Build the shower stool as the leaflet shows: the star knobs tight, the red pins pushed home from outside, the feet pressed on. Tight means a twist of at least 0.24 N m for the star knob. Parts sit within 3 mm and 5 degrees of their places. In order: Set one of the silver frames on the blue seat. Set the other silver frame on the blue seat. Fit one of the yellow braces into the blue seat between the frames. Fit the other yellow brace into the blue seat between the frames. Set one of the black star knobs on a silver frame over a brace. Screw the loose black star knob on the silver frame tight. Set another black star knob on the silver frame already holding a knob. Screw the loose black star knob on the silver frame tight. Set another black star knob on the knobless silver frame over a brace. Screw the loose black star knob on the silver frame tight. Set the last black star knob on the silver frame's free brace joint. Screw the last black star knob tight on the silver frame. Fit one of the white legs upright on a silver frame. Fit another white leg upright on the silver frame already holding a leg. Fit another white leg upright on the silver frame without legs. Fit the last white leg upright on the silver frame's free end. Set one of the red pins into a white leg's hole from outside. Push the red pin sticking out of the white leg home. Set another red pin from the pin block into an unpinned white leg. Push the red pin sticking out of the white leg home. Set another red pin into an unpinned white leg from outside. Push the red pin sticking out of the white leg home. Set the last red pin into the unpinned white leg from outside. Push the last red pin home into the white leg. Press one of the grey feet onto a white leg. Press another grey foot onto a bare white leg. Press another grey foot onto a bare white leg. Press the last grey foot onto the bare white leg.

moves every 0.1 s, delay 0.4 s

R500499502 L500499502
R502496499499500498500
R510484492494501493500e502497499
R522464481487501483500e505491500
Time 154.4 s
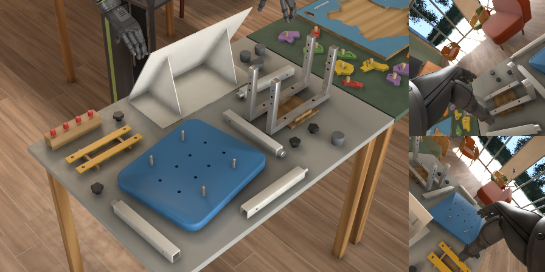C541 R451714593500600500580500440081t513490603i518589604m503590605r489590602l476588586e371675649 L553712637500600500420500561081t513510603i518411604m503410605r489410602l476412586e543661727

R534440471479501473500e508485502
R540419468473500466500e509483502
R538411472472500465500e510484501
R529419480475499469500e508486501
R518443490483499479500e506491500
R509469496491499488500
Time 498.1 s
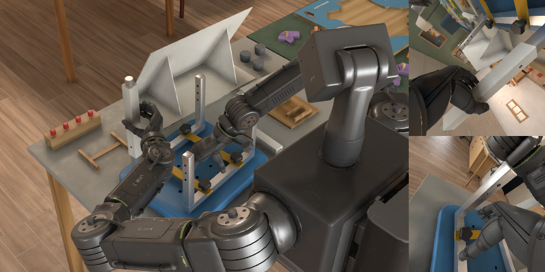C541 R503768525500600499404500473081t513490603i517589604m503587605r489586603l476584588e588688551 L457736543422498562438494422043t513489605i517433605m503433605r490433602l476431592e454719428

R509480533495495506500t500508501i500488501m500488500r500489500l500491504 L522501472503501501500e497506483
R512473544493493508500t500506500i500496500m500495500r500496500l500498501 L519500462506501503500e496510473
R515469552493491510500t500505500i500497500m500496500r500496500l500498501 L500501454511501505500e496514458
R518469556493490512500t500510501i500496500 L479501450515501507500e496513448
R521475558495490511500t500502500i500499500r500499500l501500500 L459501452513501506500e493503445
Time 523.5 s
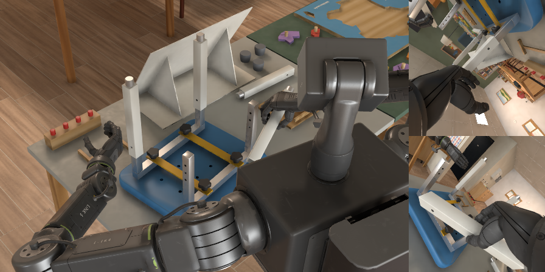C541 R546743549470594517409467526025t513518605i517555606m504554605r490554602l477552592e648686514 L436737526440497580420495440043t512489605i517433605m503433605r490433602l476431592e433711407

R493467513519484502500
R493468513519484502500
R493470513519484503500
R493471513520484503500
R494472513520484502500
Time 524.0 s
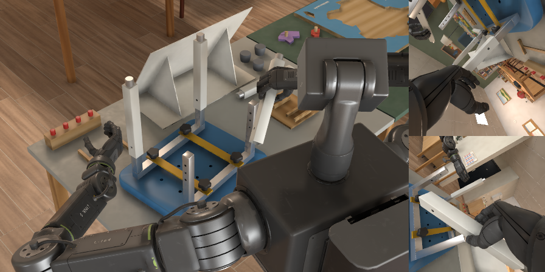C541 R543725556461584537408461491025t513518605i517555606m504554605r490554602l477552592e648682514 L436737526440497580420495440043t512489605i517433605m503433605r490433602l476431592e433711407

R494473514520484502500
R493474514519484502500
R493475514519484502500
R493476514519484502500
R494478514520484502500
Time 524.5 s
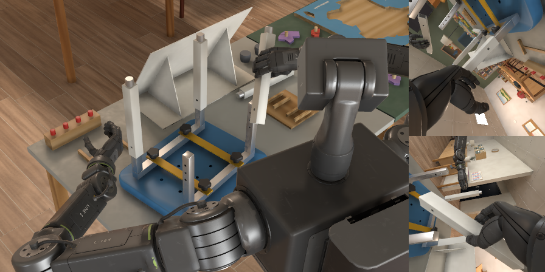C541 R539713562448571547416465459025t513518605i517555606m504554605r490554602l477552592e646685516 L436737526440497580420495440043t512489605i517433605m503433605r490433602l476431592e433711407

R494481514519484502500e484501511
R495490511516487502500
R497503507t497515497i501492498
R498510502505496501500
R500509500
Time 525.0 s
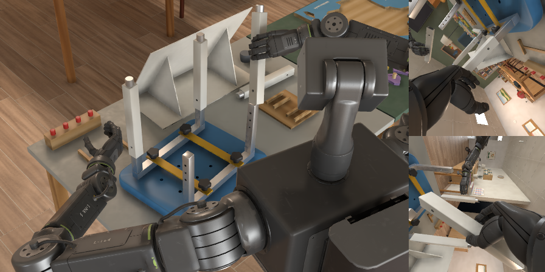C541 R536703568435557551428476435025t513518605i517555606m504554605r490554602l477552592e640687520 L436737526440497580420495440043t512489605i517433605m503433605r490433602l476431592e433711407

R501503499501500500500
hold
Ri499494498
hold
R500500499501500500500
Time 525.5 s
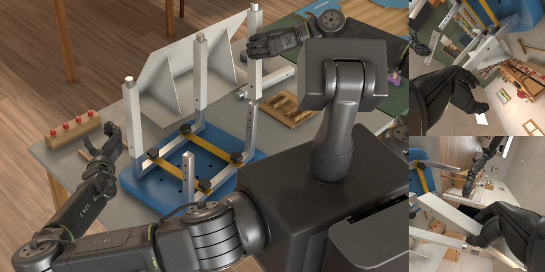C541 R534703572428548550437485424025t513517605i519554606m504554605r490554603l477552592e637689522 L436737526440497580420495440043t512489605i517433605m503433605r490433602l476431592e433711407

R501502499503501501500
R501504499505501501500
R501505499506502501500
R501505499505502501500
R501506498503501501500
